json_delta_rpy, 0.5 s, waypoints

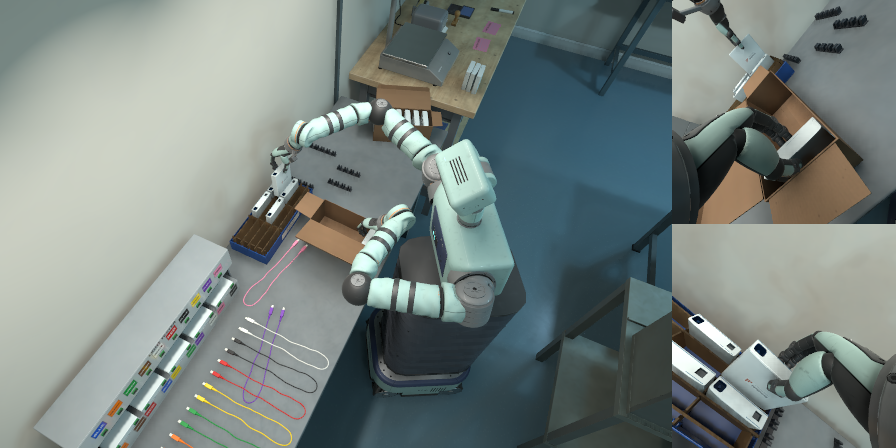R 601 -386 177, -1 15 -99, 87 -48 -9, 18, tips 12 25 104, 20 55 105, 6 55 105. L 289 -137 99, -1 1 -100, -86 52 1, 26, tips 12 -20 104, 20 -58 105, 6 -59 105. Base. Camera 492 697 1348, -6 -58 -81, -100 5 3

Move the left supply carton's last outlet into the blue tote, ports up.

{"right": {"position": {"x": 0.0, "y": -3.8, "z": -19.9}, "rotation": {"roll": -1.0, "pitch": -1.6, "yaw": -0.5}, "grip": 0.03, "thumb": {"thumb_x": 1.5, "thumb_y": 15.7, "thumb_z": -4.9}, "index": {"index_x": -1.0, "index_y": -7.3, "index_z": -2.0}, "middle": {"middle_x": -0.8, "middle_y": -8.5, "middle_z": -3.0}}, "left": {"position": {"x": 0.9, "y": -0.8, "z": -5.7}, "rotation": {"roll": 0.4, "pitch": 0.6, "yaw": 0.0}, "grip": 0.26, "thumb": {"thumb_x": 0.0, "thumb_y": -1.3, "thumb_z": 0.1}, "index": {"index_x": 0.7, "index_y": 3.7, "index_z": 0.2}, "middle": {"middle_x": 0.0, "middle_y": 5.5, "middle_z": 0.6}}}
